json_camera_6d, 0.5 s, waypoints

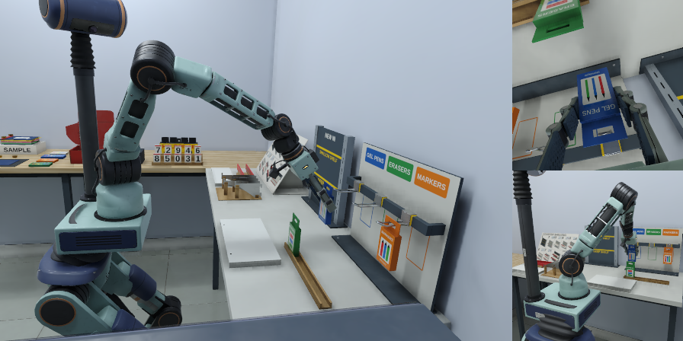R 212 94 989, 55 76 34, -20 -27 94, 57. Base. Camera 505, 5 -96 -26
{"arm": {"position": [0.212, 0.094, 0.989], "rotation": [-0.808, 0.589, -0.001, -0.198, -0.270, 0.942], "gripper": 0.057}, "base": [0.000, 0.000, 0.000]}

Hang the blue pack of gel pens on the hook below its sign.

{"arm": {"position": [0.239, 0.098, 0.995], "rotation": [-0.809, 0.587, -0.002, -0.198, -0.270, 0.942], "gripper": 0.056}, "base": [0.000, -0.001, -0.001]}
